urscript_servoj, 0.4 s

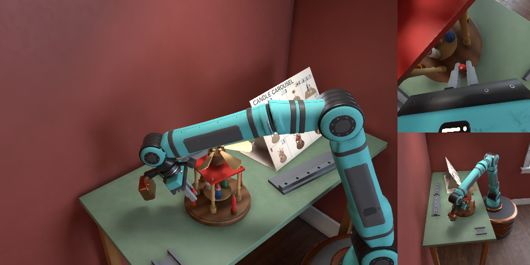R joints -43 17 91 -1 101 -2, 537 437 85, -36 -35 -87, -71 71 0, 13. Camera -178 1022 961, 63 -55 -56, -68 -74 -4
servoj([-0.7484, 0.3017, 1.5931, -0.0170, 1.7668, -0.0354])
rq_move(224)

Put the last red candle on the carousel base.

servoj([-0.7477, 0.3065, 1.6056, -0.0173, 1.7491, -0.0357])
rq_move(232)
